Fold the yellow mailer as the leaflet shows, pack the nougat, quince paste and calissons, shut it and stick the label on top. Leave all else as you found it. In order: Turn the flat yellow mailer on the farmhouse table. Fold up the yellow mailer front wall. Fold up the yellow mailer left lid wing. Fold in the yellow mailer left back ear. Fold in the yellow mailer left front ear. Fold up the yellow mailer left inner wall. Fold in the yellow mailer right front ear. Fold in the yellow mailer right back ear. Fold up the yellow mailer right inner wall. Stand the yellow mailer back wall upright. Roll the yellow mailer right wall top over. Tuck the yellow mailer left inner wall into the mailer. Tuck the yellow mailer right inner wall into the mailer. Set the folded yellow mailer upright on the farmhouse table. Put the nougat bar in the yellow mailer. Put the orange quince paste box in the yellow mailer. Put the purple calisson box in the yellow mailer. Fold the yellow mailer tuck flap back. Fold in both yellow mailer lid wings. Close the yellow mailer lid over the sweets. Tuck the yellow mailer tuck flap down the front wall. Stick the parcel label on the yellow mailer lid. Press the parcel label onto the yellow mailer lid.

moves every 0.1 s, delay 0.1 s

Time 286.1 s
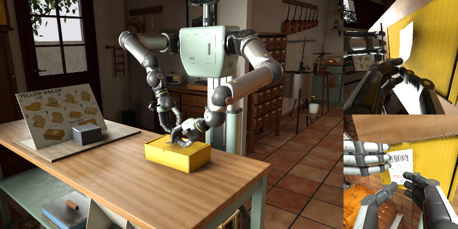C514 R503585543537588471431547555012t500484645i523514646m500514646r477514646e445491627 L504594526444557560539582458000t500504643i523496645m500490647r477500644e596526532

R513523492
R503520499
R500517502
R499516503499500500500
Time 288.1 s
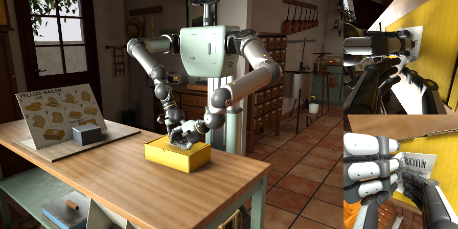C514 R510597537537588471431547554011t500484645i523512646m500513646r477512646e454500620 L504595526444557560539582458010t500512644i523489646m500485646r477492645e595526532

Rm500517505r500520506 L502501492t500511501m500501500
Ri500522506m500517505r500521506 L502501490m500501500
Rm500517505 L505501487
Ri500522506 L509500481r500499500
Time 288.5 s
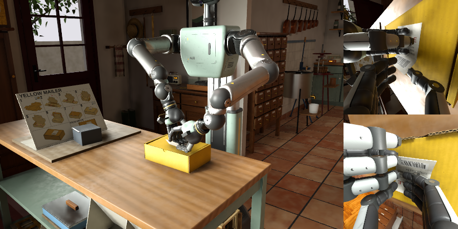C514 R510597537537588471431547554012t500484645i523513646m500513646r477513646e454500620 L503595524444557560539582458022t500522644i523483647m500482647r477483646e592525531

Ri500522505m500517504r500521505 L512498476t500502500e488484495
Ri500523505 L511498480t500501500
Rm500518505r500523506 L507496488498499500500t500499500
Ri500524505m500519505 Lt500496500
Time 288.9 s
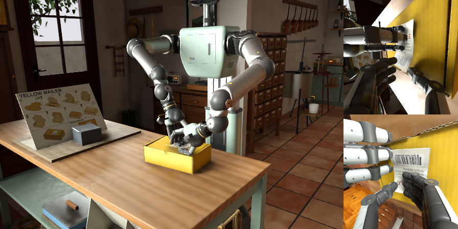C514 R510596536537588469431548554011t500484645i523513646m500513646r477512646e454500620 L506596518444557560539582459025t500524645i523483647m500482647r477483646e588522530

Rr500524505 Lt500495500
Rm500519504
Ri500524504r500524505
L499500501
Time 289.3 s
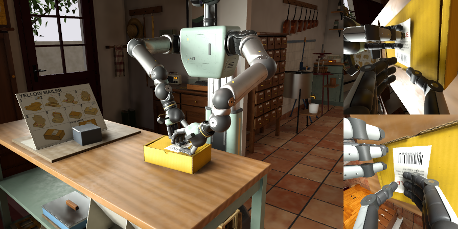C514 R510596536537588469431548554012t500484645i523513647m500514647r477513646e454500620 L507595517443557559539582458021t500521645i523483647m500482647r477483646e589521530

Rr500525505 L498500502
Ri500524504
Rm500519504r500525505
hold
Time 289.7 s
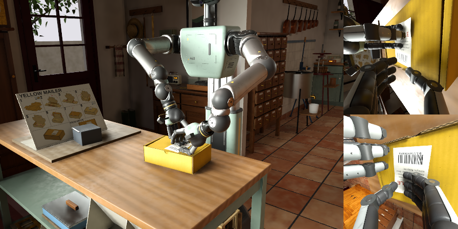C514 R510596535537588469431548554012t500484645i523514646m500514647r477513646e454500620 L506595517443557559539582458020t500520645i523483647m500482647r477483646e589521530

Rr500526505
R498515508502498500500 L506494495t500503500i500496500m500497500r500497500
R495505502502494500500i500524505 L519481482t500506500i500493500m500494500r500493500e498479495
R489497493502493501500 L527469474t500510500i500490500m500491500r500490500e500467493
R481495481i500519503 L528462474t500511500i500489500m500489500r500489500e501463493
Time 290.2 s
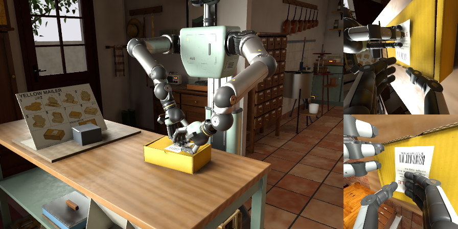C514 R510595535539588472428548551017t500484645i523519648m500518648r477517648e455500619 L510592513443557559539582458024t500521645i523480647m500480647r477480646e589517529

R481499476i500511502m500507501r500515502 L526458476t500511500i500490500m500490500r500490500e497463495
R486506482i500503501m500500499r500507501 L526457477i500493500m500493500e491465497
R492514491i500498500m500493499r500502500 L521465482e488472499
R496521497i500496499m500490498r500499500 L510482492e491486500
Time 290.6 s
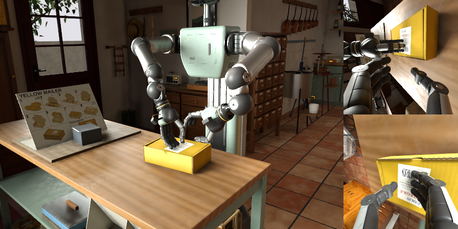C514 R503594527539588474427547549028t500484645i523531650m500530650r477529650e461499615 L521574500443557559539582458046t500533645i523469647m500469647r477469646e590501527

R499523499i500497499m500490498r500500501 L501497500
Ri500498500m500493499r500502502
R503512498i500501502m500497500r500506503
R504502499i500503503m500499501r500508504
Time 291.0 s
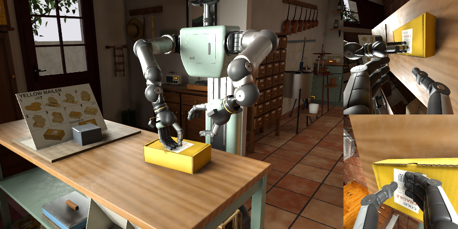C514 R501597526538589474427546550013t500484645i523516646m500515646r477515646e463502614 L524569499443557559539582458050t500535645i523467647m500467647r477467646e588498527

R507494504499499499500r500509504
R512492515i500503502
R514493525i500498499
R514494528i500496498m500500499r500503500
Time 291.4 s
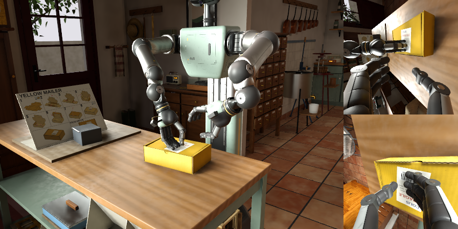C514 R504595527539589475426546549012t500484645i523519649m500514647r477519649e461499615 L524570497443557559539582459050t500535645i523467647m500467647r477467646e589498527

R512496523r500496498
R508498514r500493498
R506502510m500501500r500493498
R508507513
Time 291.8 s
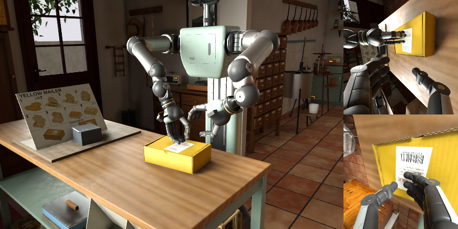C514 R509593536539588474426547549012t500484645i523515647m500514646r477519648e454497619 L524570498443557559539582458050t500535645i523467647m500467647r477467646e589497527

R508511514
R504515509
R501515505
R502514504r500504502
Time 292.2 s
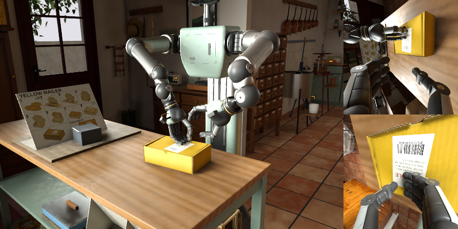C514 R512597540539588474426547549010t500484645i523512646m500512645r477511645e453499620 L524570498443557559539582458050t500535645i523467647m500467647r477467646e589497527

Rm500506503r500507503
Ri500508503m500508504r500510504
Ri500509504m500510505r500511505
Ri500510504m500511505r500513505
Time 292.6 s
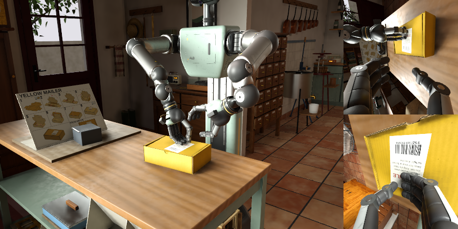C514 R511598540539588474426547549006t500484645i523509644m500508643r477507644e453500620 L524570498443557559539582458050t500535645i523467647m500467647r477467646e589498527

Ri500511504m500513505r500514505
Ri500512504m500513505r500515505
Ri500513505m500514506r500516506
R503512503i500513505m500515506r500516506 L501500500
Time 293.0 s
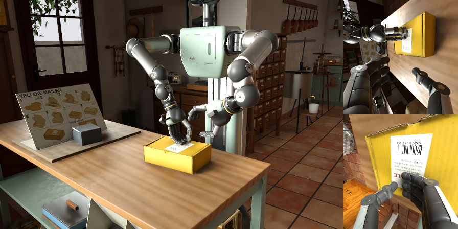C514 R512597540539588474426547549008t500484645i523511645m500510644r477509644e453500620 L524570498443557559539582458050t500535645i523467647m500467647r477467646e589498527

Ri500513505m500515506r500517506
Ri500513504m500515505r500517505
Ri500513504m500515505r500517505
Ri500513504m500516505r500518505
R502513504t500499500i500515504m500517505r500520505
R501502504t500495500i500519503m500522504r500524504
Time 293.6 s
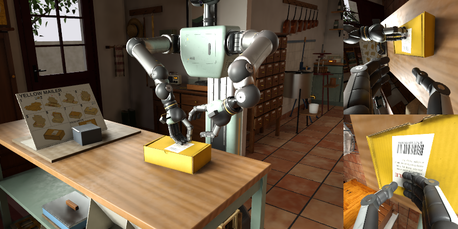C514 R512597540539588473426547549011t500484645i523513646m500512646r477512646e454499620 L524570498443557559539582458050t500535645i523467647m500467647r477467646e589498527

R499490506t500492500i500524502m500527503r500529503
R489479514t500489500i500525500m500529501r500531500
R479472522t500488500i500518499m500526499r500527498
R474468527t500487500i500503498m500506498r500506498
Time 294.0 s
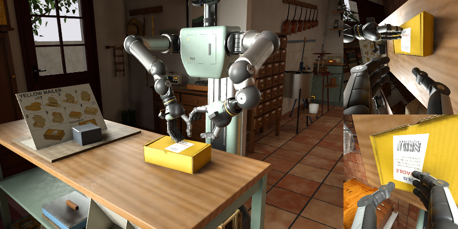C514 R510590543539589474426547549045t500476645i523537648m500539649r477540649e450496622 L525570497443557559539582459050t500535645i523467647m500467647r477467646e589498527

R473470530t500491500i500495499m500493498r500492499
R473470529i500493499m500488498r500487499
R474471527m500491499
R473471527r500495500 L501500502
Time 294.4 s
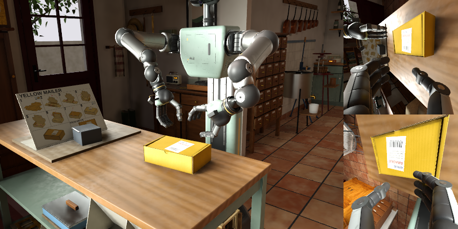C514 R498577556539588474426547549052t500466645i523535647m500536647r477537647e438486635 L524570498443557559539582458050t500535645i523467647m500467647r477467646e589497527

R473472527e482480531
R483482519i500499500e491485519
Rr500499500e499494504
hold
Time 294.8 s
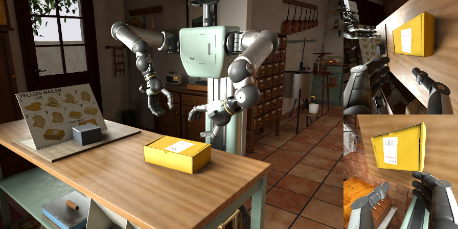C514 R489568565539588474426547549050t500466645i523534647m500533646r477534647e430478648 L524570498443557559539582458050t500535645i523467647m500467647r477467646e589497527

hold
R500500501
hold
R499499503
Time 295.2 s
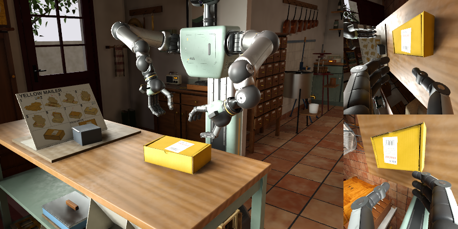C514 R490568565539588474426547549050t500466645i523533647m500533646r477533647e431477648 L524570497443557559539582459050t500535645i523467647m500467647r477467646e589497527

R499499504
hold
hold
hold
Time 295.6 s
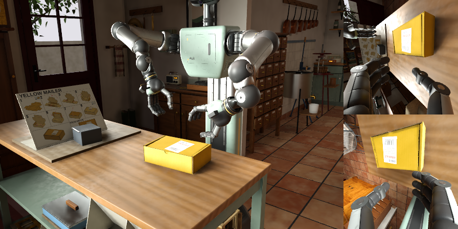C514 R489568565539588474426547549050t500466645i523533647m500533646r477533647e430477649 L524570498443557559539582458050t500535645i523467647m500467647r477467646e589497527

hold
hold
hold
hold
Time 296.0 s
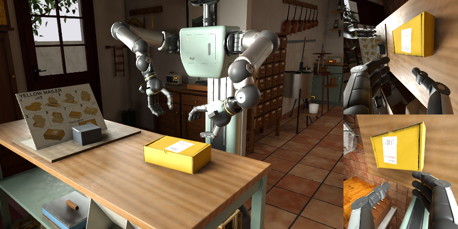C514 R489568565539588474426547549050t500466645i523533647m500533646r477533647e430477649 L524570497443557559539582458050t500535645i523467647m500467647r477467646e589497527

hold
hold
hold
hold
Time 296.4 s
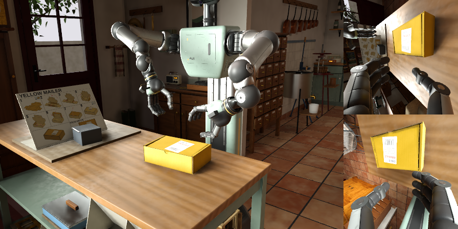C514 R489568565539588474426547549050t500466645i523533647m500533646r477533647e430477649 L524570498443557559539582458050t500535645i523467647m500467647r477467646e589497527

done
